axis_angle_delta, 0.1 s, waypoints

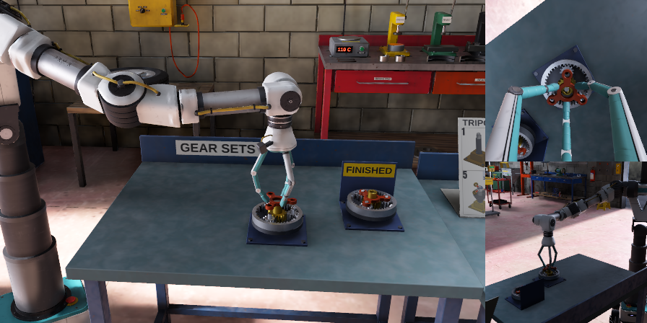R 590 -588 94, 0 0 -100, 7 100 0, 38, tips 0 -23 199, 23 14 199, -23 13 199. Base. Camera -16 -1494 660, 45 81 -39, 87 -49 -1

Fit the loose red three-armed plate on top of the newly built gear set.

position: 0.0 0.0 0.1; rotation: 0.13 -0.03 0.99 0.3; gripper: 2.4; thumb: 0.0 1.0 -0.3; index: -1.9 -0.8 -0.6; middle: 1.8 -0.8 -0.6
base: 0.0 0.0 0.0
